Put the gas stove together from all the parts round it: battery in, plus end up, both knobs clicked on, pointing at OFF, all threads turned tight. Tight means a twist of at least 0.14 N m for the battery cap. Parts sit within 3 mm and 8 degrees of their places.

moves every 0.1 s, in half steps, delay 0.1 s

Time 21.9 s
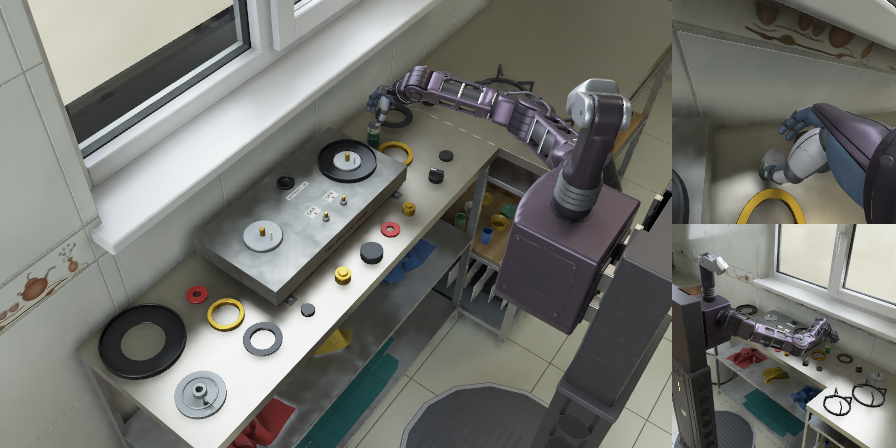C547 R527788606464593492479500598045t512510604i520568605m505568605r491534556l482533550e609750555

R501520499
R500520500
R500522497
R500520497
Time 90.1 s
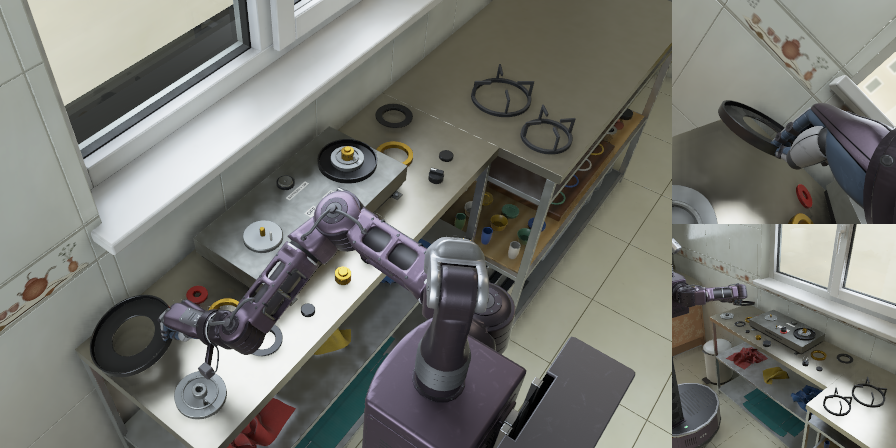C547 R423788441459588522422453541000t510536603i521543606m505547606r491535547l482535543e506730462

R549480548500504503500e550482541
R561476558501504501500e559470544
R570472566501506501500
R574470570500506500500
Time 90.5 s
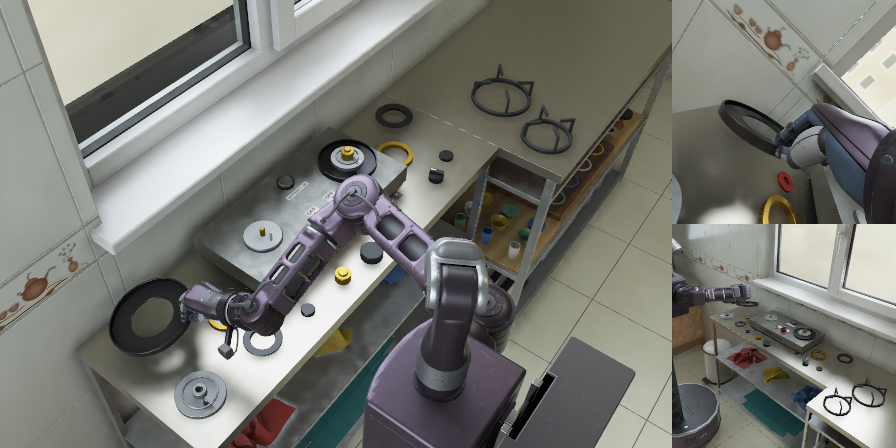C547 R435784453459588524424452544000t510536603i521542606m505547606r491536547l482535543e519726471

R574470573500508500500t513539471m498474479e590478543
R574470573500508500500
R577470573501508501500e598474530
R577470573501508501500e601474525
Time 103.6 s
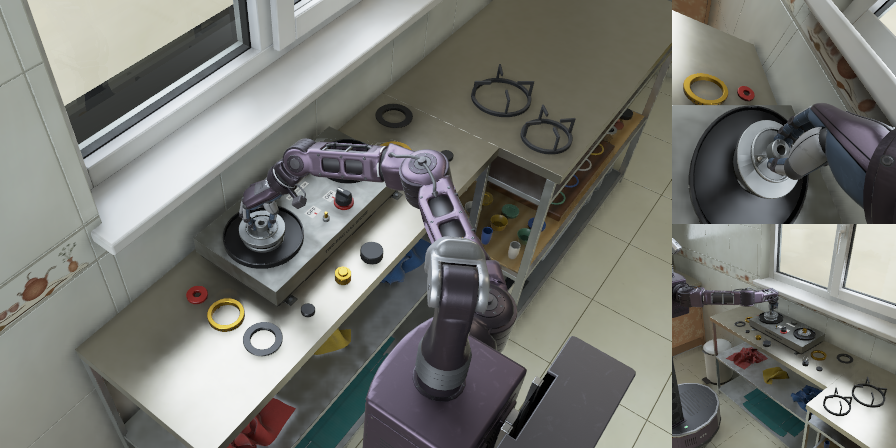C547 R462781507500600500400500498020t513520604i520552605m505553605r491536547l482535542e543723480

R500508497
R500508497
R500506497
R502504496e500498500
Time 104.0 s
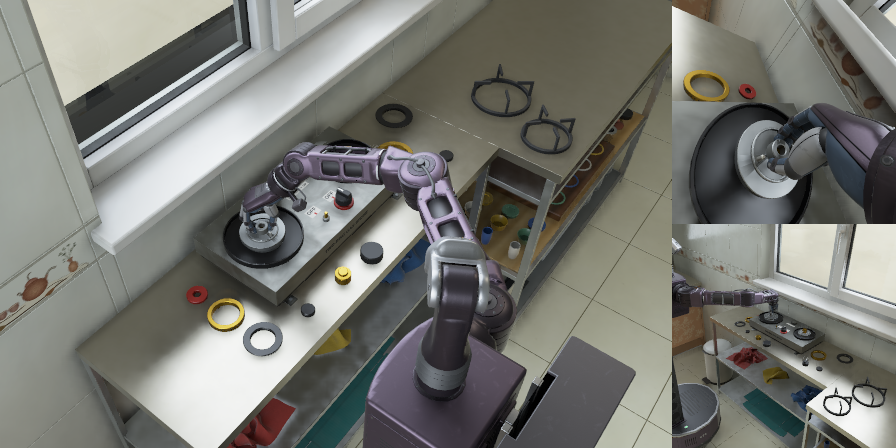C547 R462784507500600500400500498020t513520604i520552605m505553605r491536547l482535542e543724480

Re500496500
hold
R500500497
hold
Rt501514496i499492497m500495498
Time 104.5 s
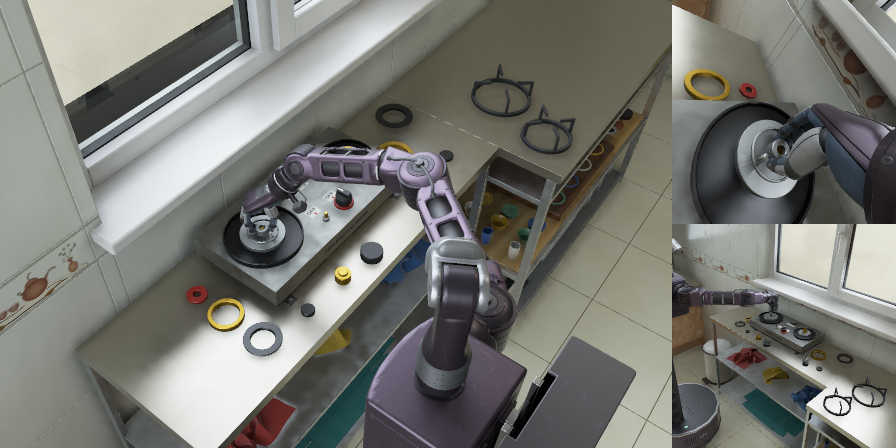C547 R462784507500600500400500498020t513520604i520552605m505553605r491536547l482535542e542724480

Rt500505499i500497499m500498499
Rt500499500i500501500m500501500
Rt500497500i500504500m500503500
R501496499t500495500i499505500m500505500
R500476497t500485500i501520500m500519500r500499503l500499503
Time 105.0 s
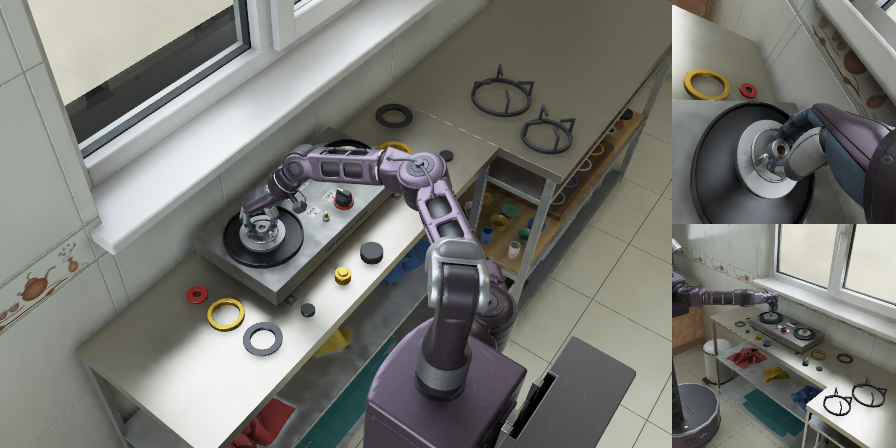C547 R462784507500600500400500498025t512517604i520554605m505555605r491536547l482535542e542724480

R496452496500502500500i500519500
R482440484500508500500t500492500i500514500r500498506l501498505
R466448469500514500500r500499503l500499502
R439478450500520500500l501498503e460462488
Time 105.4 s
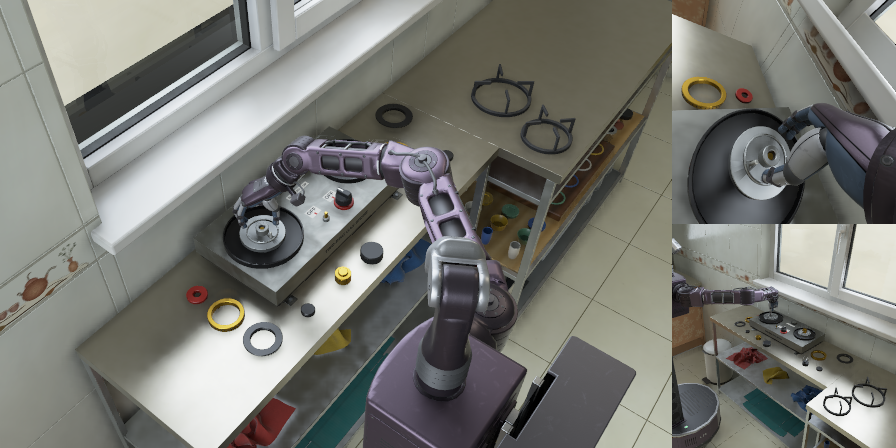C547 R460776505500600500400500501055t512505605i520573606m505572605r491534551l482533546e542718480

R420508435500528500500r500500502l501499502
R412534429500532500500i500499500
R413550428501536501500
R416564431501536501500r500500502l500500501e407514460
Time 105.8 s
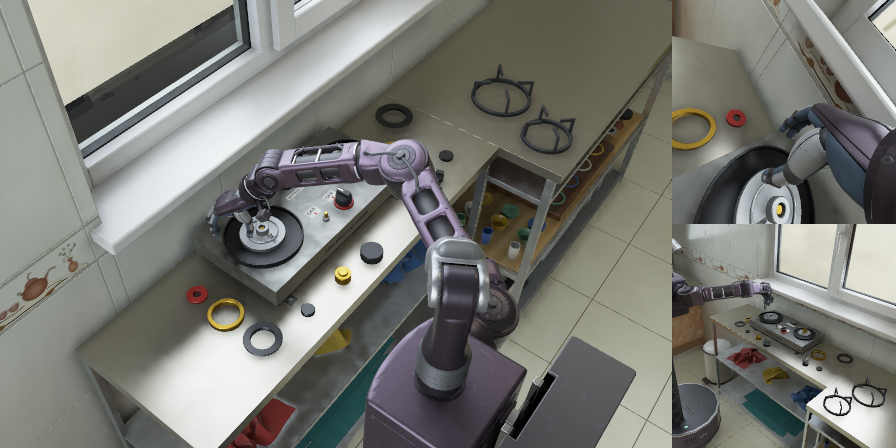C547 R444778493501600500402501520055t512505605i520573606m505573605r491534553l482532549e526714475

R421572437501534501500e414544459
R436582450499530501500e427564461
R454584464499526501500l500501501
R476574479501518501500
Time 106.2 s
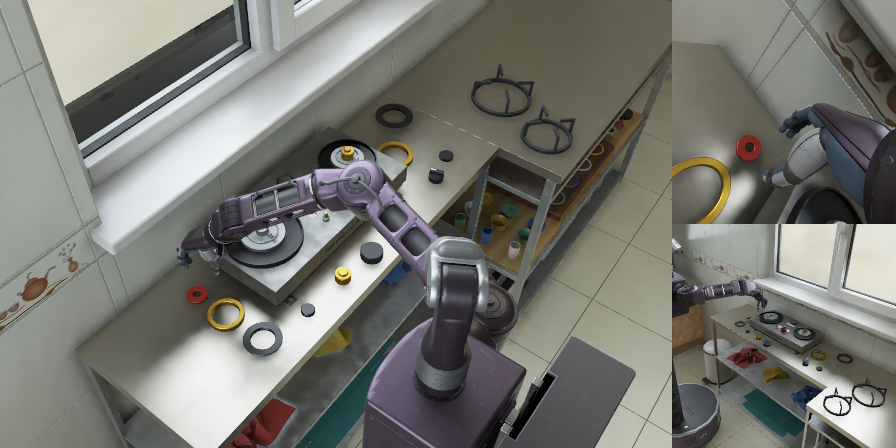C547 R430794482500600500409501541055t512505605i520573606m505573605r491534555l482532550e511724467

R489554491501510501500
R497528497
hold
hold
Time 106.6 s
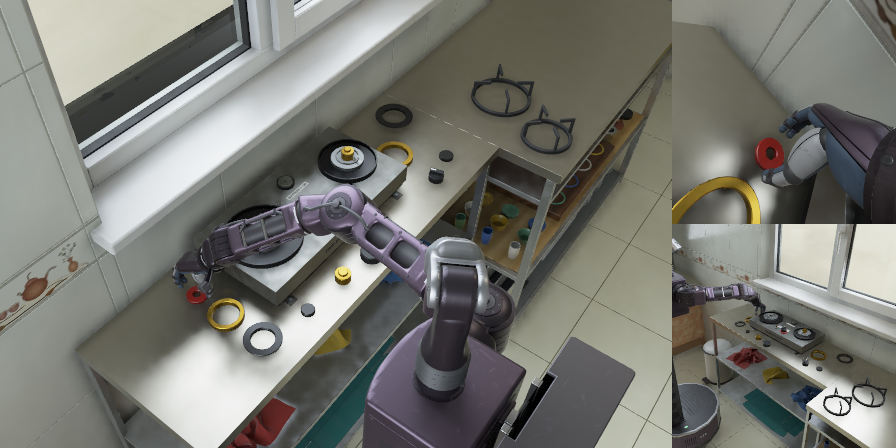C547 R427803481500600500412500547055t512505605i520573606m505573605r491534555l482533550e508729464

hold
R501504499
R501512499
R502516496
R500516497
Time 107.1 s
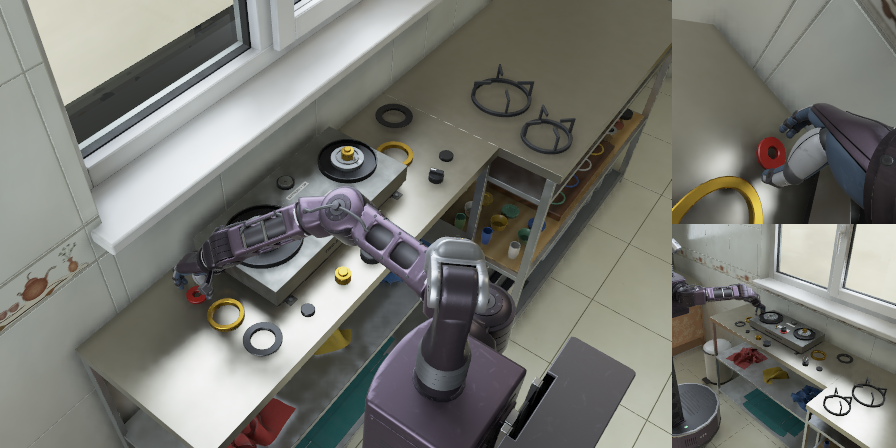C547 R428805481500600500412500547055t512505605i520573606m505573605r491534555l482533550e508730464

R500514497
R500510497
R500504497
hold
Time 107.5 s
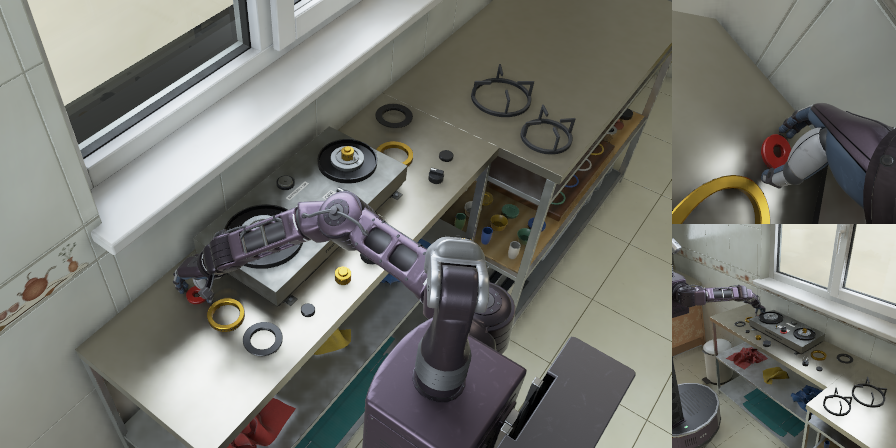C547 R427807480500600500412500547055t512505605i520572606m505573605r491534555l482533550e508732463

Ri500501500m501500501
Rt501501500
hold
Rt500505500i500496500m500495500
Ri500496500
Rt500505500
Rt500505500i500496500m500495500
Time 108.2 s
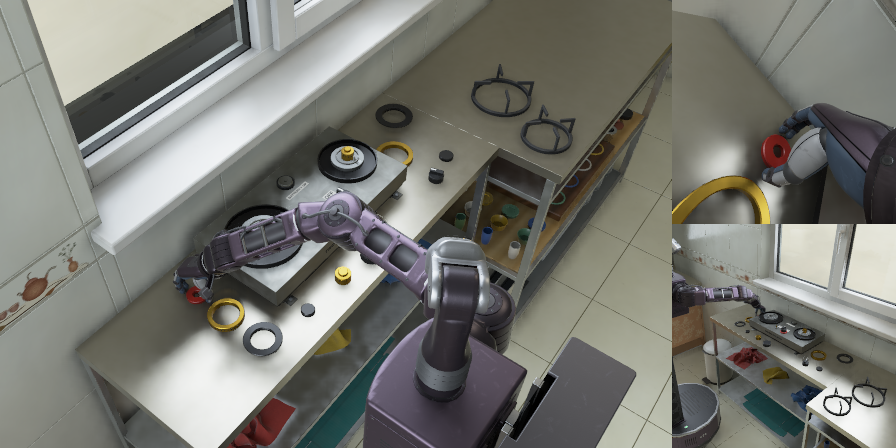C547 R427807480500600500412499547050t512507605i520570606m505570605r491534555l482533550e508732463

R501504499i500496500m500495500
Rt500505500i500496500m500495500
Rt501500500i500495500m500495500
Rm500495500
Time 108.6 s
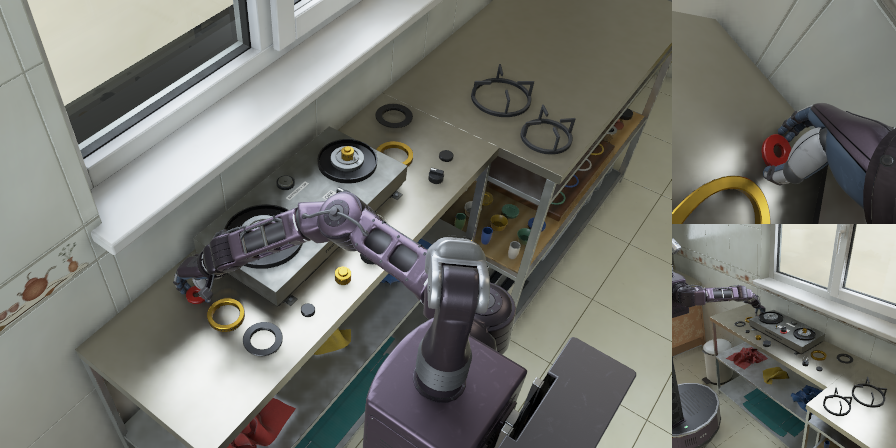C547 R427807480500600500412500547045t512509605i520568606m505565605r491534555l482533550e508732463

Rt500499500i500495500m501500500
Ri500495500m500501500
Ri500494500
Ri500494500
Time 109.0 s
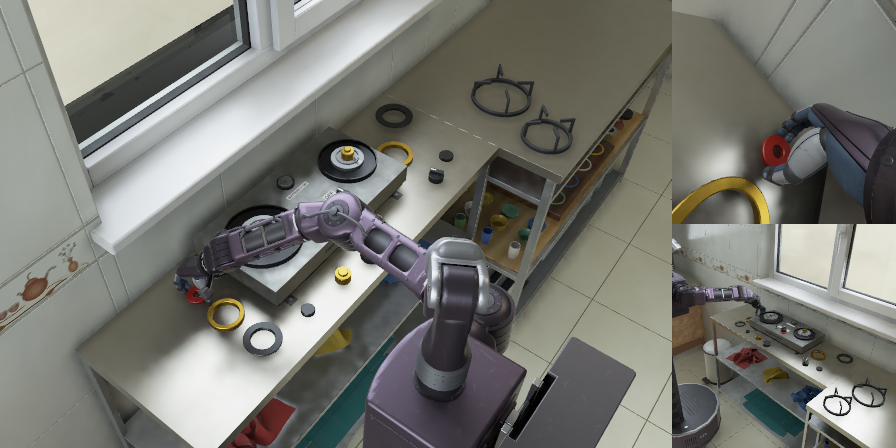C547 R427807481499600500412499547044t513508605i520565606m506564605r491534555l482533550e508732463

Ri500493500
Ri500493499
Ri499492499
Rt500501500i499496499
Rt500507499i499496499m500497499l501500499
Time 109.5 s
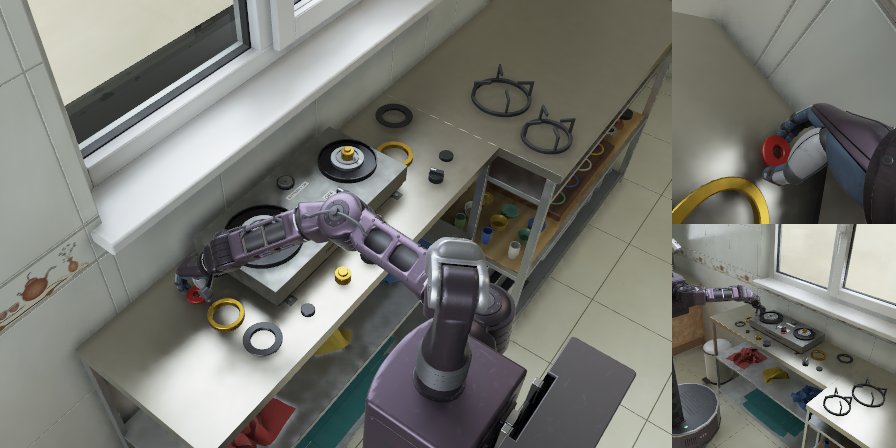C547 R427807481499600500412499547042t513508605i521561606m505564605r491534555l482533550e508732463

Rt501510499i499495499m500496499r500500497l501500498
hold
R506488497t501508500i499493499l500500498
R510462499r500500498l500500498
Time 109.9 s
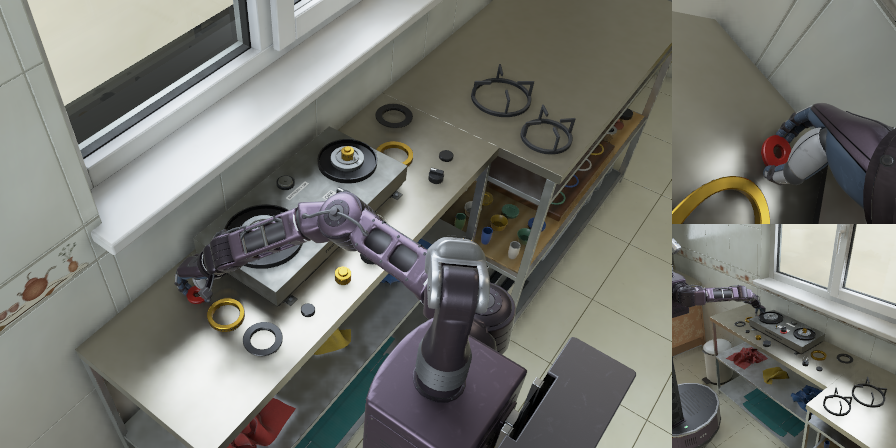C547 R428807480500600500412500547039t512510604i520561605m505563605r491534553l482533548e508732464

R522428510501498499500t501506500i499494499r500500498e527440527
R543404521501496499500i500496500r500500498l500500498
R563396534499494499500r500501498l500501498
R577400541499494499500t500507500i500495499
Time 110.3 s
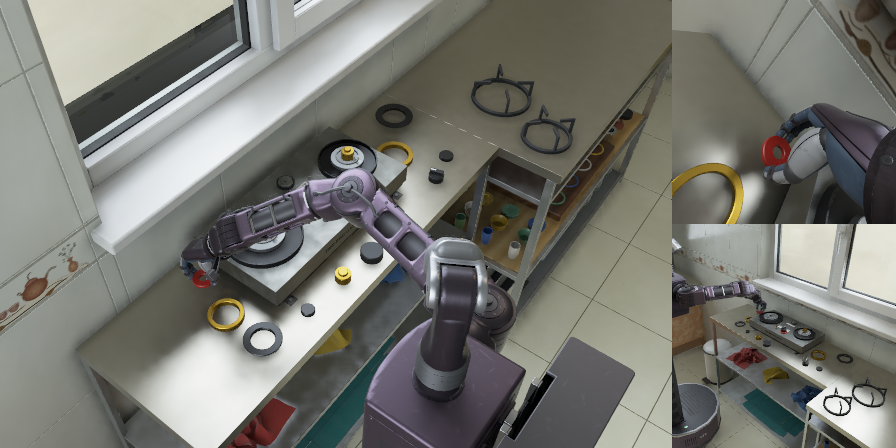C547 R435790485500600501411500545040t513509604i521561606m505562605r491534551l482533546e518719471

R585414547499492499500t500508500i499494499e596444540
R592426551500492500500r500501499e602456535
R603446558500492500500t501509499i499495499l500500499e609472531
R612468561499492499500
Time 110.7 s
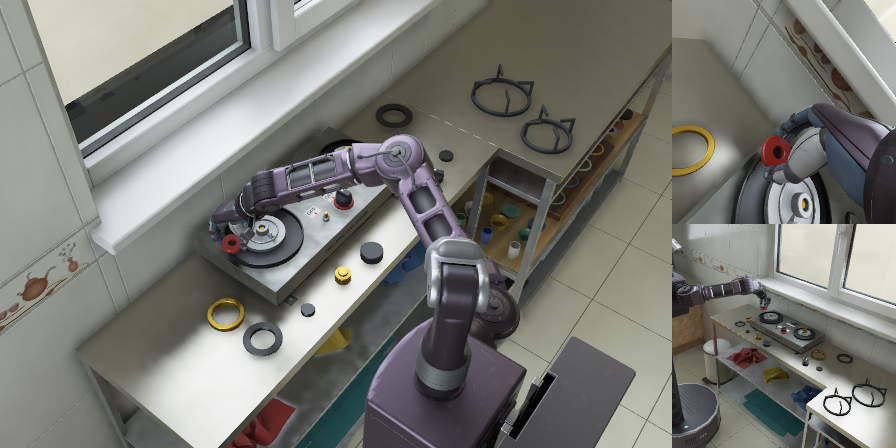C547 R453776495500600501408500540039t512509605i520560606m505562605r492535549l482534545e538710478

R614484564499492499500r500500499
R613494562499492499500
R611498564501492499500t501507500
R613502562501494499500t501505500i499496499r500500501e589520500
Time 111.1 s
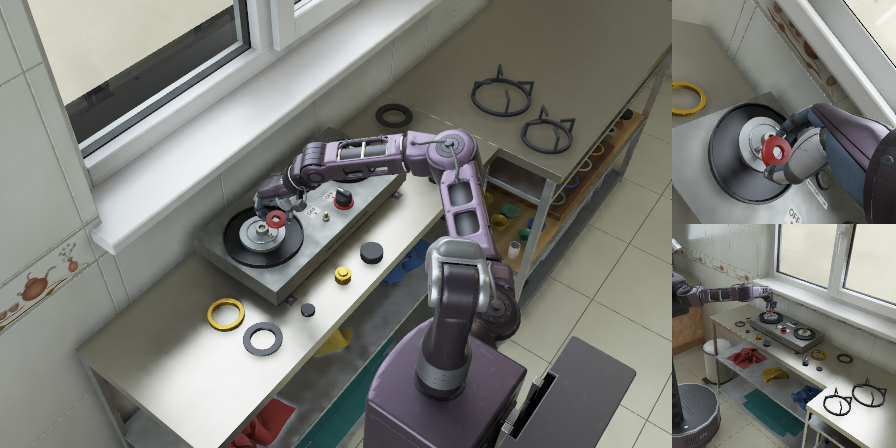C547 R473774506500600500407500536039t512510604i520560606m505563605r492535549l482534544e554711481

R609510561501494499500l501500501e580520496
R599522556500494500500t502506500m500499500
R573536542
R543548523
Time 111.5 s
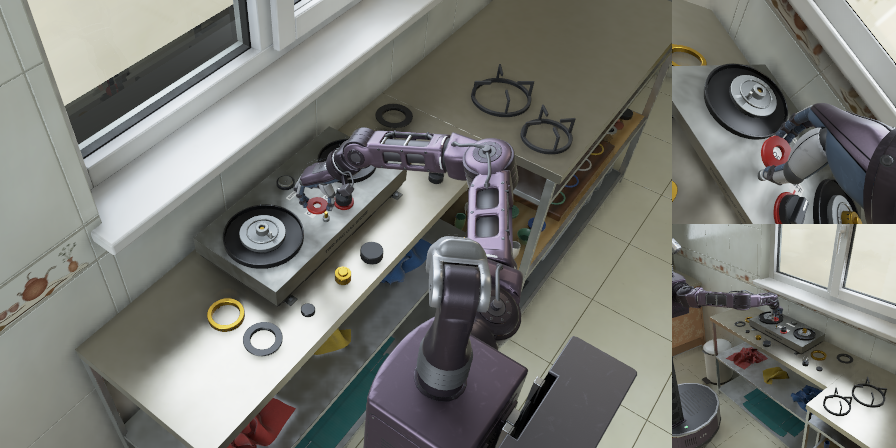C547 R495778519500600500405500532040t513509605i520560606m505563605r492535550l482534545e572717480

R514540506500498497500
R501522499
hold
R500498497
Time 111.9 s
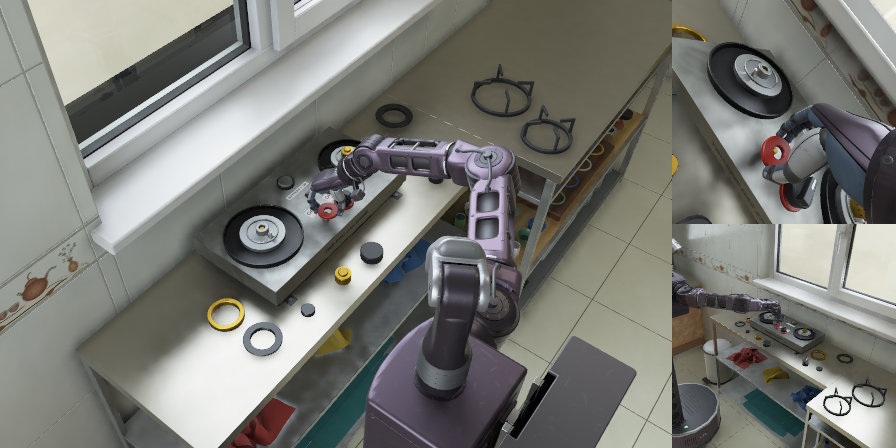C547 R497784520501600500405501531040t513509605i520560606m505563605r492535550l482534545e572720480

Rt500506500r500500501
hold
R494500497501500501500
R492502497
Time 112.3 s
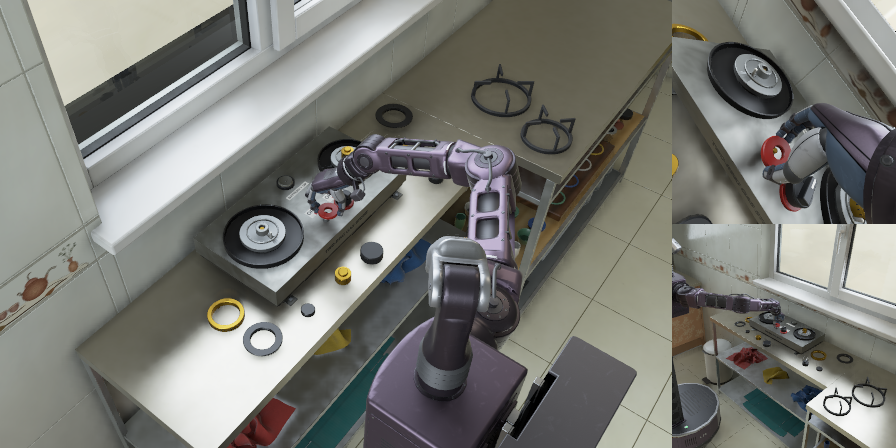C547 R497784520501600500405501531040t513509605i520560606m505563605r492535550l482534545e572720480

R493504495500500503500
R497506497
R500508497
R500510497
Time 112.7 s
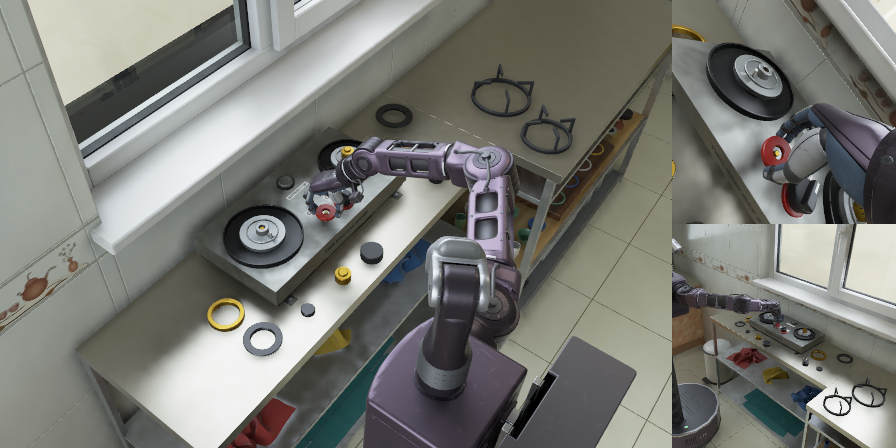C547 R496785520500600500405500531040t513509605i520560606m505563605r492535551l482534545e572720480

R500510497
R500510497
R500510497
R500510497
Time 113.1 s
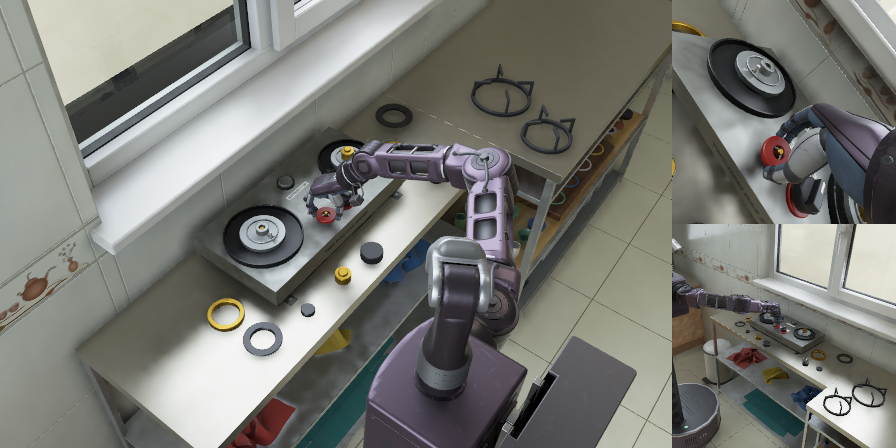C547 R496787520500600500405500531040t513509605i520560606m505563605r492535551l482534545e571721480

R500510497
R499510499
hold
hold
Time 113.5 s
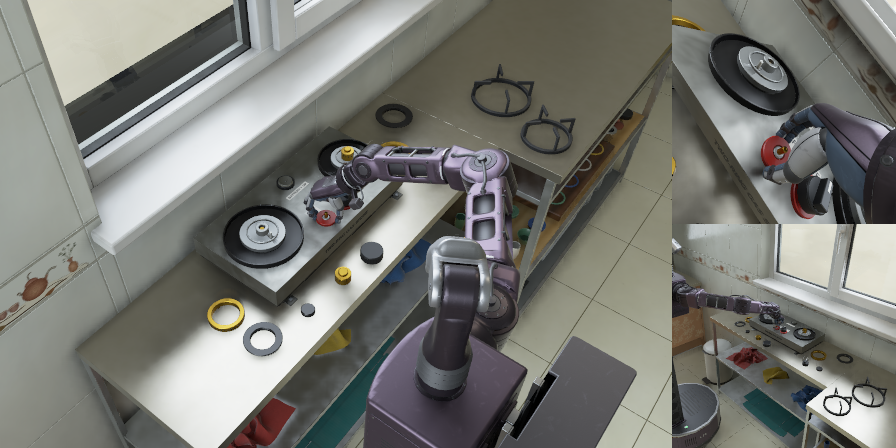C547 R496789520500600500405500531040t513509605i520560606m505563605r492535551l482534545e571722480

R500500497
Rt499506499
hold
hold
hold
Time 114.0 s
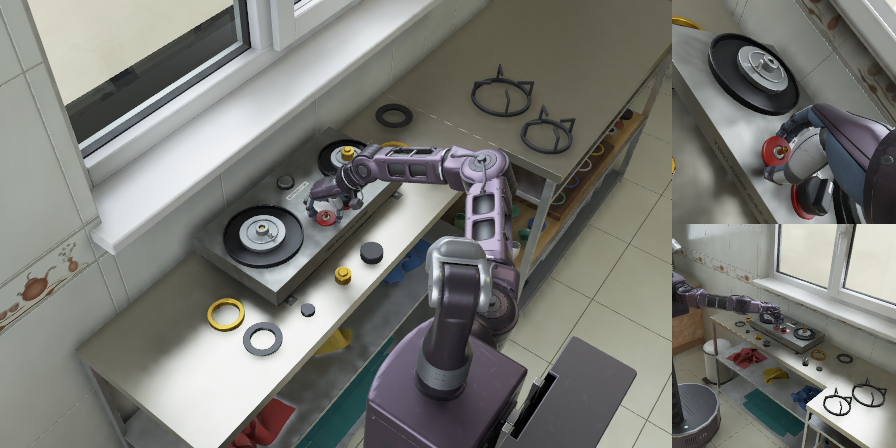C547 R496789520499600500405499531040t511509604i520560605m505563605r492535551l482534545e570722480

hold
R500502497
hold
Rt502507500i500496500m500498500
Rr500500499
Rt502508499m500497499
R499500499500500500500t501508500i500495499
Rr500500499l500500499
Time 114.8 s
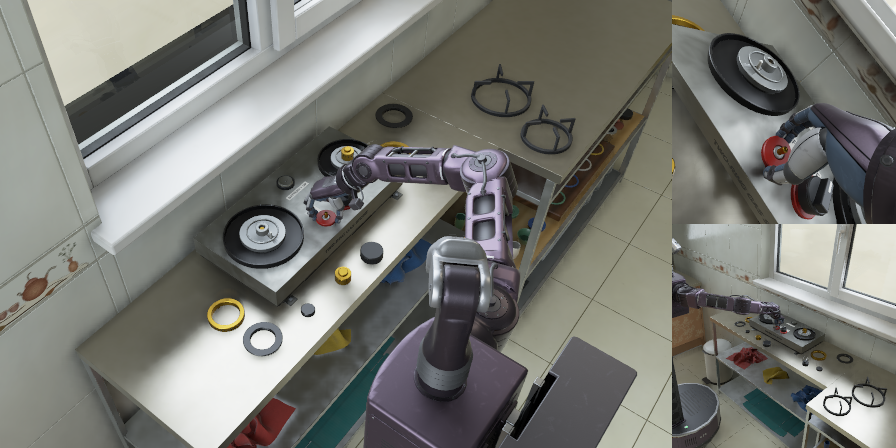C547 R496789520499600500405499531039t512509604i520560606m505562605r492535550l482534545e571722480

hold
Rt501509499
hold
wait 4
R500500497t500504500i500498500m500499500
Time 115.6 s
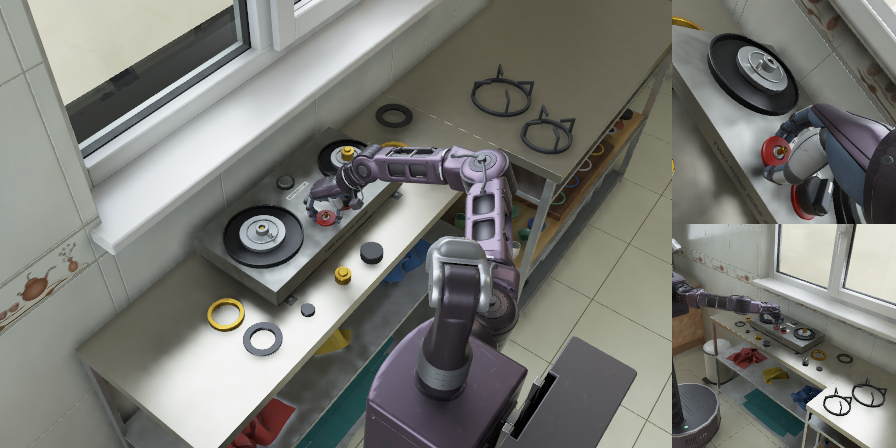C547 R496789520499600500405499531039t512509604i521560606m505562605r492535549l482534544e571722480

Rt500500501i500499500m500499500
R500502497t500498500i500502500m500502500
R500498497t500496500i500505500m500504500
R499476496t500493499i500515499m500510500r500500501l500500501
R498450491501498499500i499515499r500499504l500500502
R490432468501494499500t501500500i499509499l500499503
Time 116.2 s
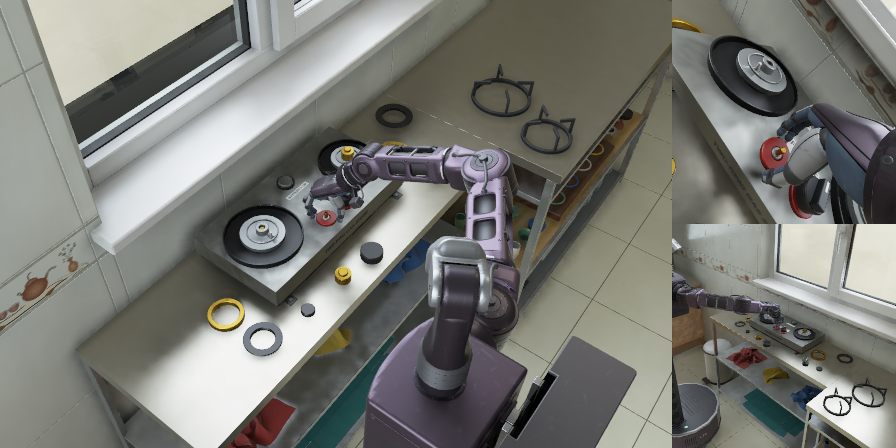C547 R496785520499600500405499531056t512502604i521572605m505570605r492535550l482534545e572721480

R485430441500488500500i499502500r500499504
R475446410500484500500i500499500m500501500
R469468391500484500500t500502500r500500502l500500501
R466488385500484500500i500499500l500500501e501486499
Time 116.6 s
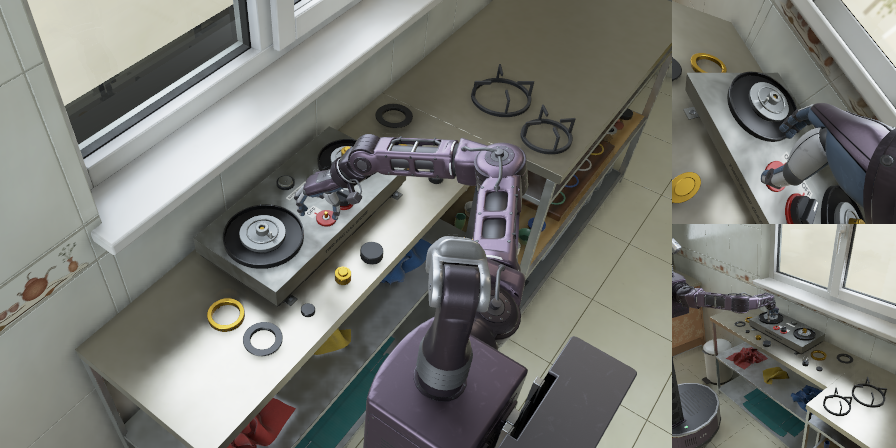C547 R492775505500600501402500522056t513505604i520574605m505572605r492534554l482533547e576717479

R470498395499486499500r500500501l500500501e493488501
R476500417499490499500l500500501e493490501
R482500438l501500502e493494501
R489498467499498501500
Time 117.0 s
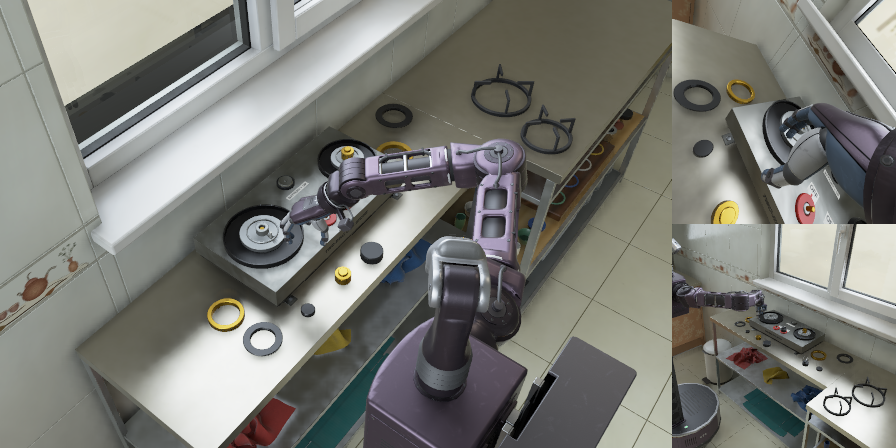C547 R487774488500600501401500515055t513505604i520573605m505572605r492534555l482533549e574715479

hold
R500500497500498500500
hold
hold
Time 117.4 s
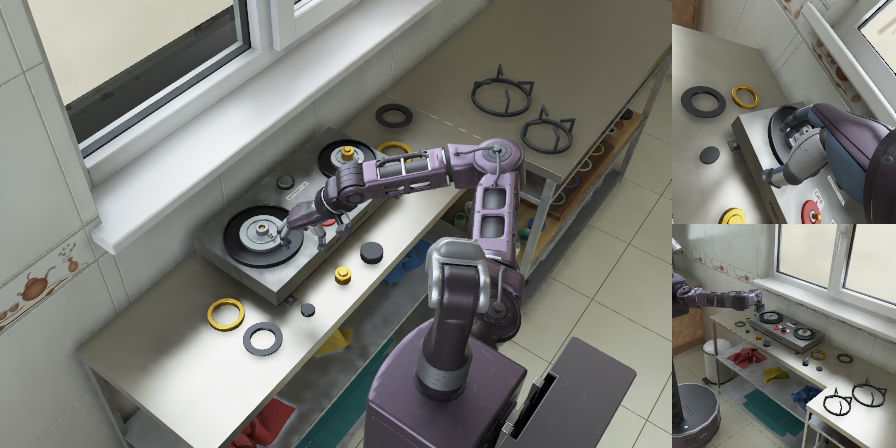C547 R486774486500600501401500514055t513506604i520573605m505572605r492534555l482533550e574715479

B500497500
B500489500
B500477500
B501465500
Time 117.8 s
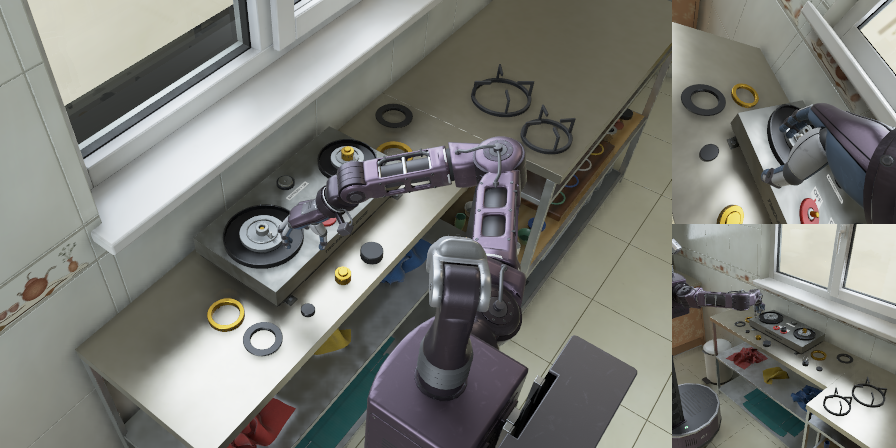C547 R488774489500600501401500514055t513506604i520573605m505572605r492534555l482533550e577715482

B501455501
B501448501
B501443501
B501443500
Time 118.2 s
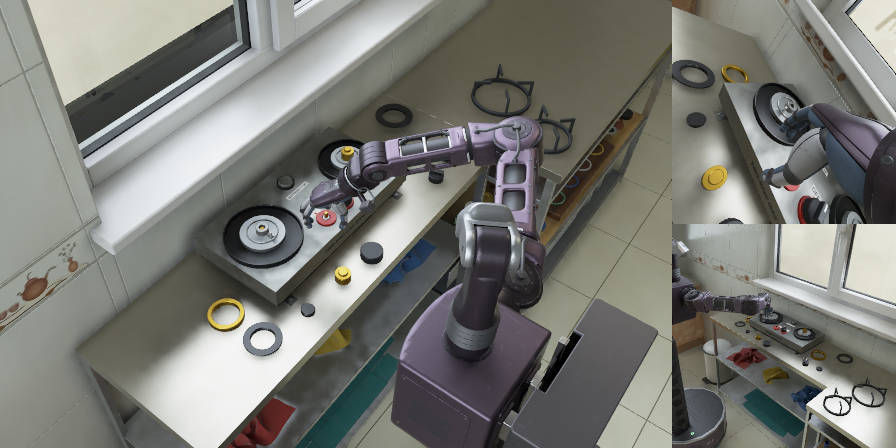C547 R501775506500600500401500514055t513506604i520573605m505572605r492534555l482533550e589715499

B501445500
B500451500
B500459501
B500468501
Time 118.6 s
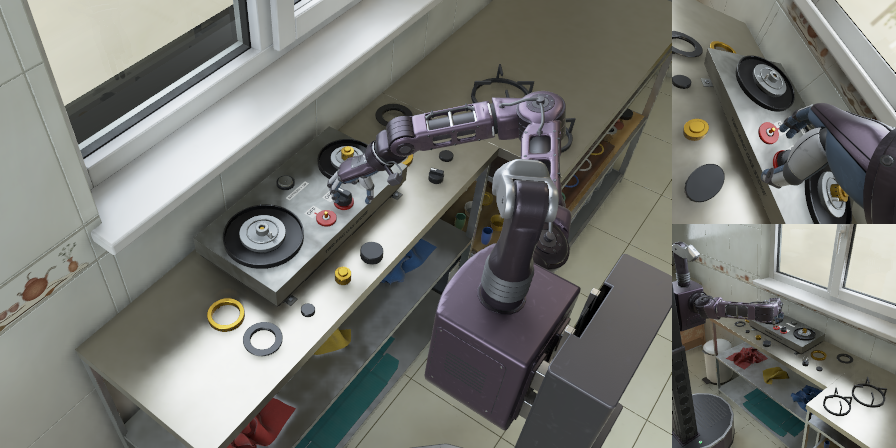C547 R514775523500600500401500514055t513506604i520573605m505572605r492534555l482533550e601715515

B501479500
hold
hold
hold
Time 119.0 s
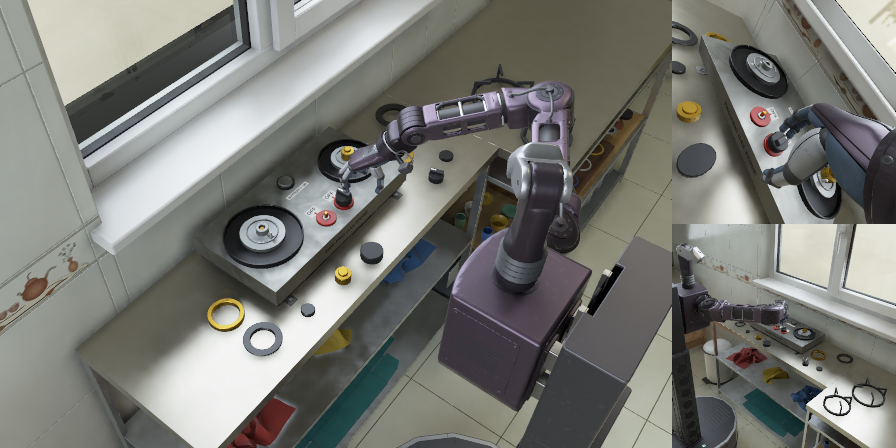C547 R516775527500600500401500514055t513506604i520573605m505572605r492534555l482533550e604715520

hold
hold
hold
hold
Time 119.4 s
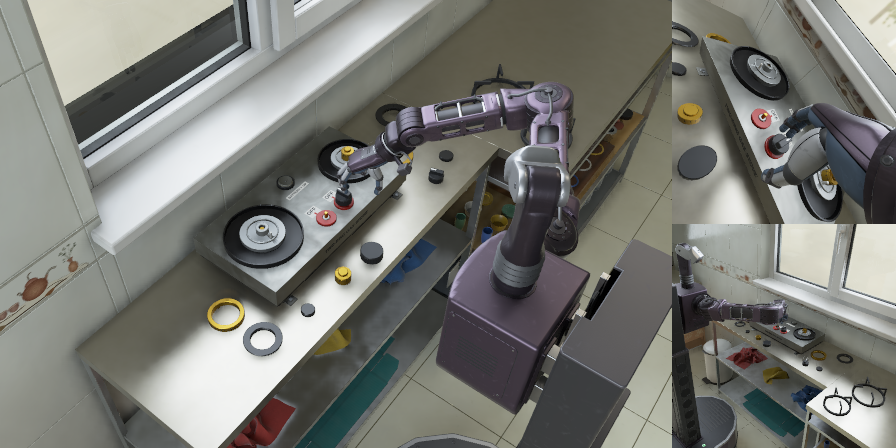C547 R516774527500600500401500514055t513506604i520573605m505572605r492534555l482533550e604715520

hold
R490498468500498500500t500502500i500498500
R482500435500494500500t500511500i500494500m500495500r500500499l500500499
R470500398500490500500t500504500i500496500m500497500r500500501l499500500
